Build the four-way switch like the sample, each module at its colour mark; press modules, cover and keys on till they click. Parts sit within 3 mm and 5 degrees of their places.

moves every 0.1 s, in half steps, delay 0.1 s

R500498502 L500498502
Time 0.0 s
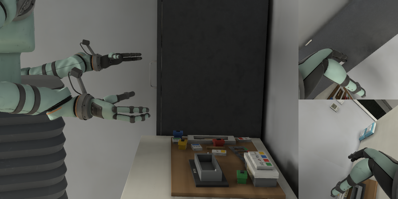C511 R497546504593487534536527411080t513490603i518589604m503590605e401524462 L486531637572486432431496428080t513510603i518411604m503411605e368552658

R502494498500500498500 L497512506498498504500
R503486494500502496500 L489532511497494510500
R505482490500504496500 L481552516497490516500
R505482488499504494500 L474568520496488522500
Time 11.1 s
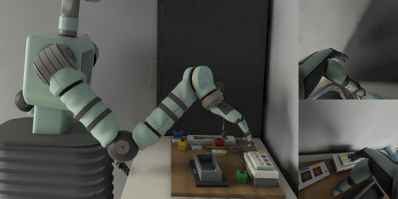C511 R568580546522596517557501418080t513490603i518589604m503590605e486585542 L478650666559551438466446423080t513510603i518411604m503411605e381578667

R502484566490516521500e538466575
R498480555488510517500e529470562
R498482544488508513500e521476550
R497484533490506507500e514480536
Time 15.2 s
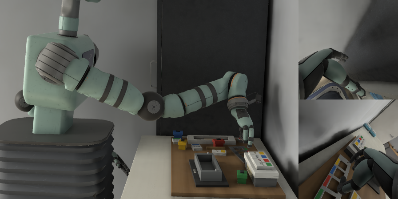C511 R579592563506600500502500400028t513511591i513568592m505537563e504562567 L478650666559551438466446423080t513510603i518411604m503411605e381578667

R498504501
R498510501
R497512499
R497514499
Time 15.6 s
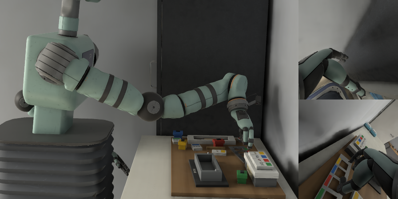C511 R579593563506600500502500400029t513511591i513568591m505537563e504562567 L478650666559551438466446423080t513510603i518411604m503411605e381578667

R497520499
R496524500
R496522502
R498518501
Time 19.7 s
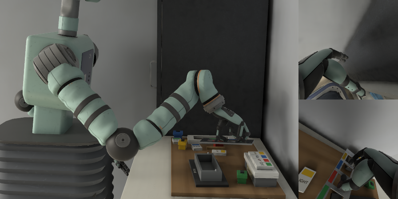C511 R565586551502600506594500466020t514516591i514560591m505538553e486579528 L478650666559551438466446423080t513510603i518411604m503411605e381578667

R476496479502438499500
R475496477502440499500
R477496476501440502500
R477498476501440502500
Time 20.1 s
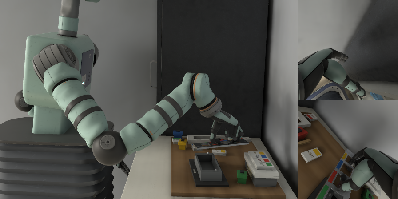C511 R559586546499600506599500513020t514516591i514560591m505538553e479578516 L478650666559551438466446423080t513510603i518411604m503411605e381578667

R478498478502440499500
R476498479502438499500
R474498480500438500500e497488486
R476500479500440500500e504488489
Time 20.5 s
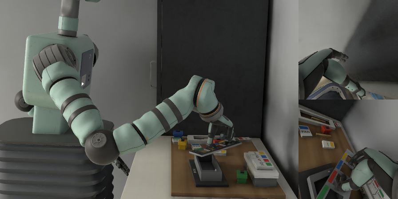C511 R554586541497600506583499556020t514516591i514560591m505538553e475575509 L478650666559551438466446423080t513510603i518411604m503411605e381578667

R477500480500440500500e508482489
R475500481500438500500e511478490
R474500480498438501500e513476491
R474502480498440501500e517476494
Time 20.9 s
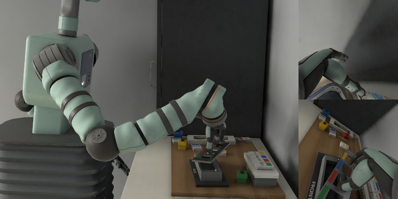C511 R548587536495600503543499590020t514516591i514560591m505538553e477570506 L478650666559551438466446423080t513510603i518411604m503411605e381578667

R475502481501440502500
R479502486500450500500
R487504491500470500500t500517493i503484493
R494502496498488501500
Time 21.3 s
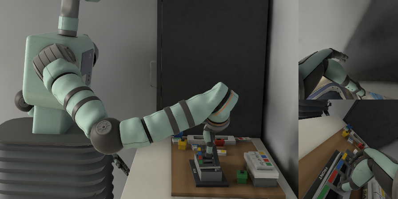C511 R545589532494600502510499599020t514516591i514560591m505538553e479567505 L478650666559551438466446423080t513510603i518411604m503411605e381578667

R496500502498496501500
hold
hold
hold
hold
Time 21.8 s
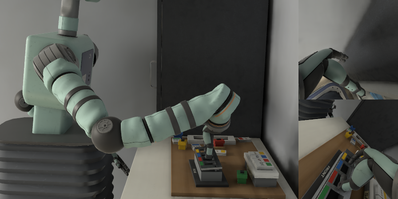C511 R544589532493600501507500600020t514516591i514560592m505538553e480566505 L478650666559551438466446423080t513510603i518411604m503411605e381578667

hold
R497494504
hold
R499496503
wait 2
R500498504497498504500
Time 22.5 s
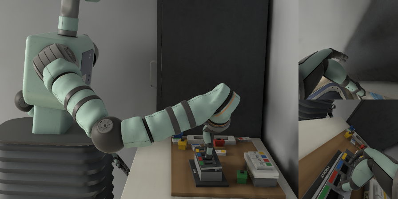C511 R544589532493600501507500600020t514516591i514560592m505538553e480566505 L478650666559551438466446423080t513510603i518411604m503411605e381578667

R500502504495498507500
R500502504
R499502503
R498502501
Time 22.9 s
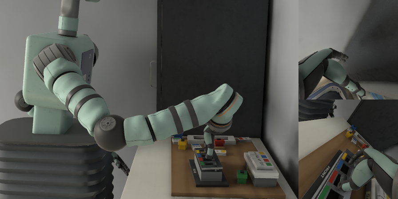C511 R545590533490599499506502600020t514516591i514560592m505538553e481565506 L478650666559551438466446423080t513510603i518411604m503411605e381578667

R498504501
R496504502
R497504504
R499504503
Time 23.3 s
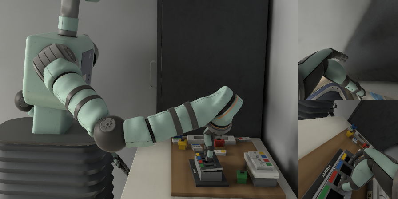C511 R544592532490600498506502600020t513516591i514561592m505538553e481566506 L478650666559551438466446423080t513510603i518411604m503411605e381578667

R499506503
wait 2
R499498503t500508497i501491497
Rt501500500i500499500
R499496503t500499500i500501500
Rt500498500i500502500
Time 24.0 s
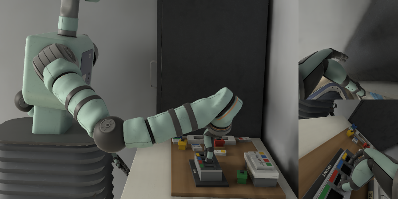C511 R545592532490599499506502600021t514516591i514561592m505538553e481566506 L478650666559551438466446423080t513510603i518411604m503411605e381578667

R496496502t499497500i500503500
R496494502t499496500i500503500
R498488501t498494500i499506500m500499503
R498484501t500496500m500500505
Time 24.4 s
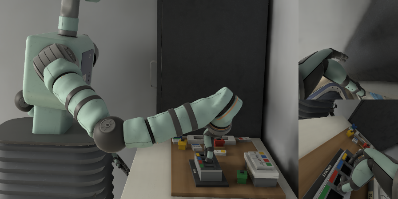C511 R544592532490599499506502600027t513512591i514565592m505538554e481566506 L478650666559551438466446423080t513510603i518411604m503411605e381578667

R499480503t500498500i499504499m500500505
R499478503m500500505
Rm500499504
R496494502m500499504
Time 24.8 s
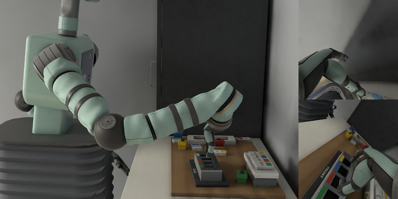C511 R544588532490600499506502600031t513510591i513569591m505537560e481564505 L478650666559551438466446423080t513510603i518411604m503411605e381578667

hold
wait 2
Rt501499503i500502505m500500504
Rt502494509i501509511m499504519
Rt501487512i503515512m498524536
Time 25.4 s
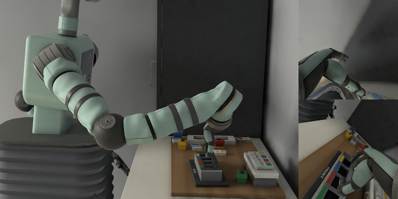C511 R544588532490599499506502600034t514508594i513573597m505536568e481564505 L478650666559551438466446423080t513510603i518411604m503411605e381578667

Rt499482509i504514508m499544537
Rt499486504i504510502m499544523
Rt499493500m500533507
Rt500498499i502503499m500516500
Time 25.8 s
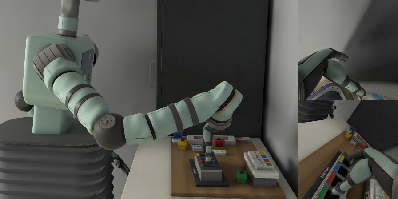C511 R544588532490599499506502600079t513491604i517588604m504576605e481564505 L478650666559551438466446423080t513510603i518411604m503411605e381578667

Ri501501500m500515499
Rm500517499
R499494507t499509502i500490502m500499500
R497484513t499511502i500485502m500497500
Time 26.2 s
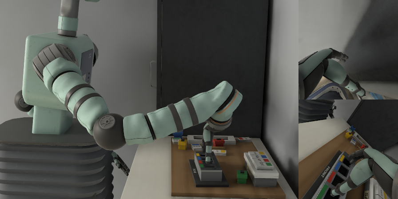C511 R544588532490600499506502600080t513491603i518587605m504581606e481563505 L478650666559552438466446423080t513510603i518411604m503411605e381578667

R495476525498502496500i500487501m500497499
R485476550499506489500t500505500i500496500m500496500e487524505
R477484574500508482500t500503500i500498500m500496500
R472490590500510478500t500503500
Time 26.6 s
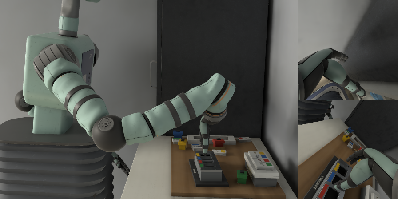C511 R543584540496600498509502600062t513501605i518576606m504576606e480565505 L478650666559551438466446423080t513510603i518411604m503411605e381578667

R470492600499510476500t500503500i500498500m500499500e480552530
R470496605500510478500t500499500i500501500e487554540
R470498605500512478500t500502500i500499500m500499500e489550546
R470500605497512477500t501512500i499493500m500495499e492548551
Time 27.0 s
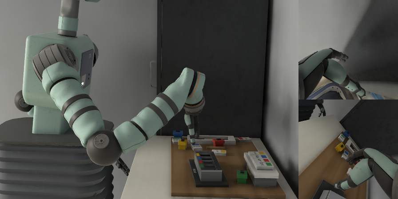C511 R536584564515599496519501598059t512503605i518575606m504574606e475579514 L478650666559551438466446423080t513510603i518411604m503411605e381578667

R472498599497510477500t501523498i499486499m500492499e497542555
R476498581498508483500t500499500i500501500m500501500e498534548
R483498560498506487500
R489498537500502491500
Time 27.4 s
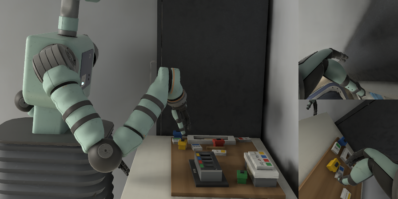C511 R532584582528596492526500597048t513510605i518571606m504572605e475586524 L478650666559551438466446423080t513510603i518411604m503411605e381578667

R494498519500500496500
hold
R498498501
hold
hold
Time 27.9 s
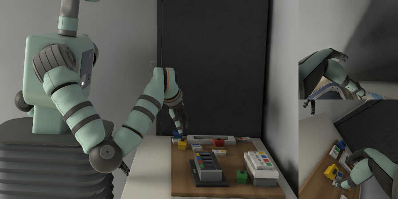C511 R531584585530595492526500597056t513505605i518574606m504574605e475587525 L478650666559551438466446423080t513510603i518411604m503411605e381578667

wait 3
R497498499
hold
hold
R498510501500498500500t500499500i500501500m500499500
R498524501500496500500t500503500i500497500m500495500
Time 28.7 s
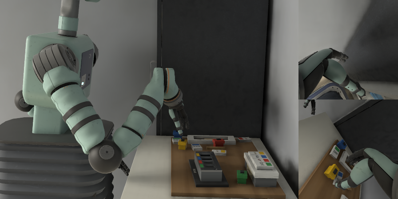C511 R531585584530595492525500597056t513505605i518574606m504574605e474588525 L478650666559551438466446423080t513510603i518411604m503411605e381578667

R499530498499494498500
R497528499499494498500m500495500
R497524499t500503500i500497500m500495500e481518512
R498518501t500503500i500496500m500495500
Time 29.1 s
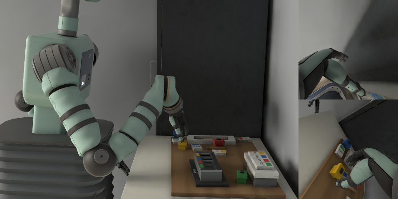C511 R531591584531595493522500598050t513507605i518571606m504569605e469591527 L478650666559551438466446423080t513510603i518411604m503411605e381578667

R498512501m500495500
R498506501t500503500i500496500m500495500
Rt500504500i500495500m500495500
Ri500494500m500495500
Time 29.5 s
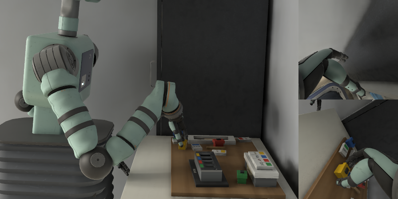C511 R531594584531595493522500598042t513510605i518567606m504563605e468593528 L478650666559551438466446423080t513510603i518411604m503411605e381578667

Rt500504500i500494500m500495500
Rt500505500i500493500m500495500
Rt500505500i500493500m500494500
Rt500500499i500493500m500500499
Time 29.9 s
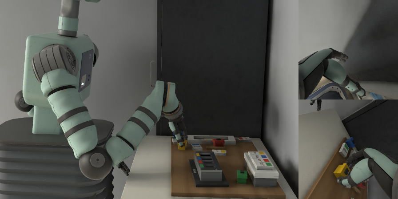C511 R531594584531595493522500598031t513514605i518559606m504558606e468593528 L478650666559551438466446423080t513510603i518411604m503411605e381578667

Rt500506499i500496499m500498499
Rt501517497i500492497m500495498
Rt502526493i499487495m500492497
Rt502528493i499484495m500491497
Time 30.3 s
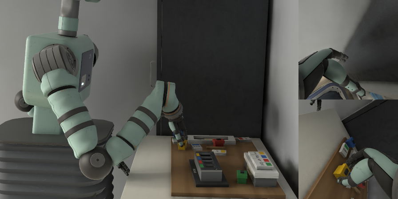C511 R531594584531595493522500598030t513514605i518557606m504557605e468593528 L478650666559551438466446423080t513510603i518411604m503411605e381578667

Ri499484495m500490497
Rt502526493
hold
Rm500490496
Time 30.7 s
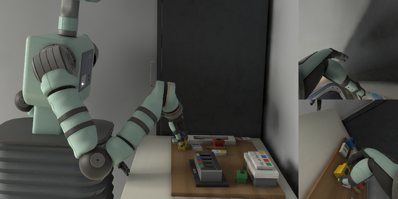C511 R531594584531595493522500598028t513516605i517557605m503557606e468593528 L478650666559551438466446423080t513510603i518411604m503411605e381578667

hold
Rt502520495i500487496m500493497
Rt500507499i500496499m500498499
Rt500499500i500501500m500501500
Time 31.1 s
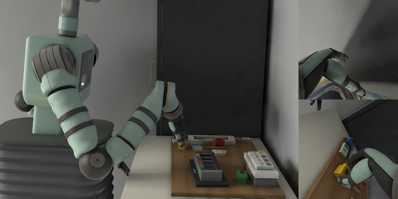C511 R531594584531595493522500598030t513515605i517557606m503557605e468593528 L478650666559551438466446423080t513510603i518411604m503411605e381578667

Rt500499500i500501500m500501500
Rt500499500i500502500m500502500
R500496500t500498500i500502500m500503500
R500492500t500495500i500507500m501507500
R498484501i500508500m501509500
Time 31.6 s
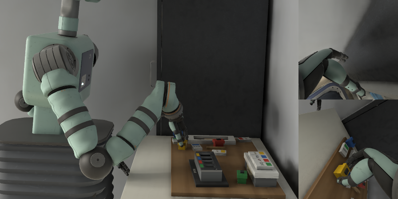C511 R531594584531595493522500598037t513512605i517561606m503561606e468592528 L478650666559551438466446423080t513510603i518411604m503411605e381578667

R498478501t500498500m500506500
R498472501t500501500
R498470501
R498480501
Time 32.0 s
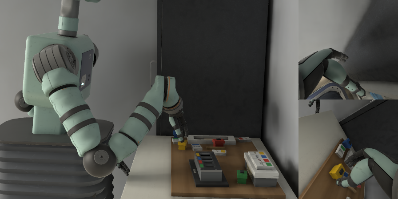C511 R531590584531595493522500598044t513510605i517567606m503567606e471590527 L478650666559551438466446423080t513510603i518411604m503411605e381578667

Rt500501500
hold
hold
R498486501t500495500i500505500m500506500
R498476501t500493500i500507500m500507500e511492499
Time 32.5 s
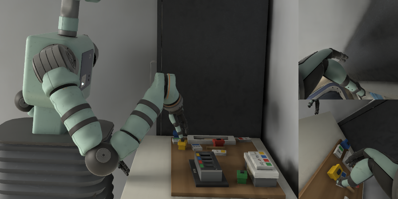C511 R531588584531595493522500598043t513511605i517567606m503567606e472589526 L478650666559551438466446423080t513510603i518411604m503411605e381578667

R499476498501504502500
R497480499501506502500
R496490497501506502500
R496498497501504502500
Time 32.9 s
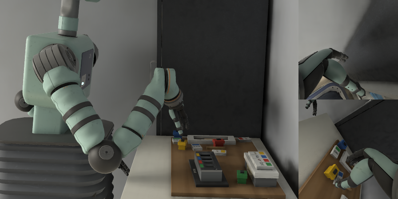C511 R531584584530595493524500597056t513505605i517574606m503573606e475587525 L478650666559551438466446423080t513510603i518411604m503411605e381578667

hold
hold
hold
R498512501t500503500i500497500m500495500
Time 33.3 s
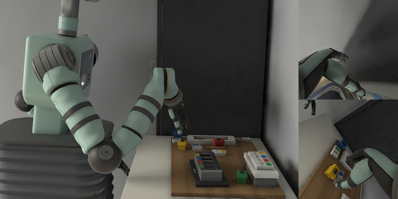C511 R531584584529595493526499597057t513504605i517574606m503574606e474587525 L478650666559551438466446423080t513510603i518411604m503411605e381578667

R499526503499498498500
R499530503i500496500m500495500
R498528501499498498500t500503500i500496500m500495500
R500522500t500503500i500496500m500494500e478518514
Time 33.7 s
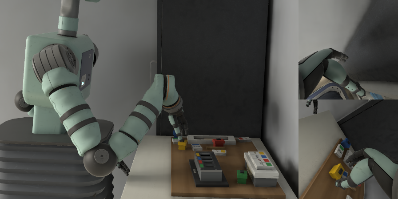C511 R531591584530595493525500597049t513507605i517570606m503568606e470590526 L478650666559551438466446423080t513510603i518411604m503411605e381578667

R498518501t500503500i500496500m500494500e482516513
R498512501t500503500i500495500m500494500
R498506501t500504500i500495500m500494500
Rt500504500i500495500m500494500
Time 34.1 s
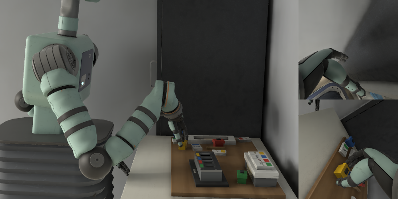C511 R531594584530595493524500597041t513510605i517565606m503561606e468593528 L478650666559551438466446423080t513510603i518411604m503411605e381578667

R498498501t500504500i500494500m500494500
Rt500505500i500494500m500494500
Rt500500499i500494500m500499500
Ri500494500
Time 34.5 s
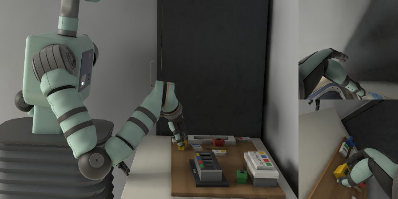C511 R531594584530595493524500597031t513513605i517559606m503556606e467593528 L478650666559551438466446423080t513510603i518411604m503411605e381578667

Rt500502500i500498500m501497499
Rt500513499i500494498m501494498
Rt501523496i500489496m500492497
Rt502528492i500485494m500490496
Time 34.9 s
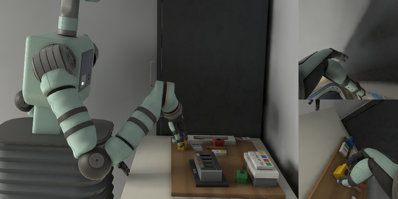C511 R531594584530595493524500597029t513514605i517556605m504555606e467593528 L478650666559551438466446423080t513510603i518411604m503411605e381578667

Rt502527493
Ri499484495m501489496
hold
hold
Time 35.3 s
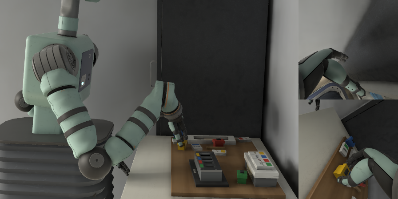C511 R531594584530595493524500597028t513514605i517555605m504555606e467593528 L478650666559551438466446423080t513510603i518411604m503411605e381578667

hold
Rt501521495i500488496m500492497
Rt500507499i500496499m500497499
Rt500499500i500501500m500501500
Rt500499500i500501500
R498496501t500499500i500502500m500502500
R498492501t500498500i500502500m500502500
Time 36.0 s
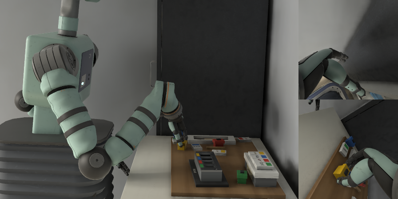C511 R531594584530595493524500597032t513512605i517557606m504556606e467593528 L478650666559551438466446423080t513510603i518411604m503411605e381578667

R498486501t500496500i500507500m500507500
R500478500t500495500i500509500m500511500
R500472500t500498500m500509500
R498470501t500502500m500505499
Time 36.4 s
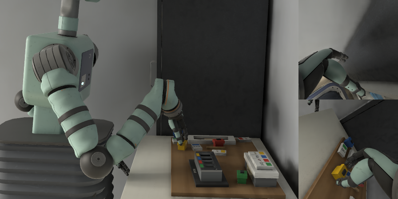C511 R531592584530595493524500597041t513509605i517563606m504563606e469591527 L478650666559551438466446423080t513510603i518411604m503411605e381578667

R498480501
R498490501t500503500
hold
hold
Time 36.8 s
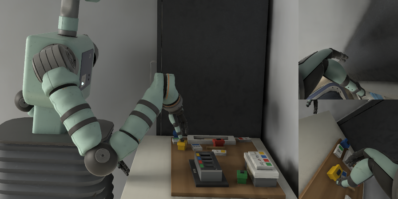C511 R531588584530595493524500597044t513510605i517567606m504567605e472589526 L478650666559551438466446423080t513510603i518411604m503411605e381578667

R498486501t500497500i500503500m500503500
R497476499t500493500i500507500m500507500
R496478497501506502500
R498482496503510501500e504498500
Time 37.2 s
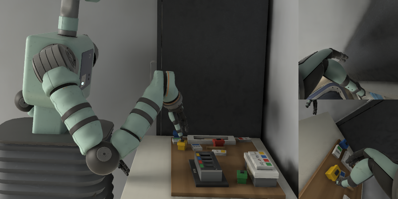C511 R531586584530595493524500597049t513509605i518570606m504570605e473588525 L478650666559551438466446423080t513510603i518411604m503411605e381578667

R498490496503508501500m500501500
R496498497
R497500499500502500500
hold
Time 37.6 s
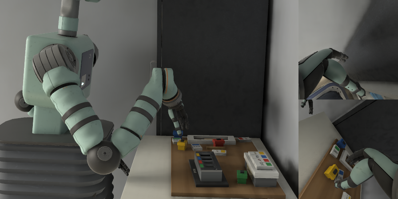C511 R531584583529595492530499595057t513504605i518574606m504574605e473588525 L478650666559551438466446423080t513510603i518411604m503411605e381578667

hold
R498510501t500501500i500498500m500497500
R498524501499500498500t500504500i500496500m500495500
R498530501m500495500
